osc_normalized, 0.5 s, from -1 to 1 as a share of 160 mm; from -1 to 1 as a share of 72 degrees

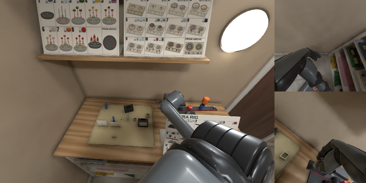R 361 -531 1084, 1 -11 -99, 68 -73 9, 9, tips 16 32 123, 24 56 124, 6 60 125, -14 43 57. L 245 303 725, 26 -76 -60, -49 -64 59, 96, tips 17 13 122, 29 -106 123, 6 -107 125, -18 -107 121. Base. Head -40 42. Camera 114 -54 1655, 57 -48 -67, -64 -77 0

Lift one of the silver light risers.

[0.000, 0.009, -0.007, 0.000, 0.000, 0.000, 1.00, 0.000, 0.000, 0.000, 0.000, 0.000, 0.000, 0.000, 0.000, 0.000, 0.000, 0.000, 0.000, 0.000, 0.000, 0.000, 0.000, 0.000, 0.000, -1.00, 0.000, 0.000, 0.000, 0.000, 0.000, 0.000, 0.000, 0.000, 0.000, 0.000, 0.000, 0.000, 0.000, 0.000, 0.000, 0.000, 0.000]
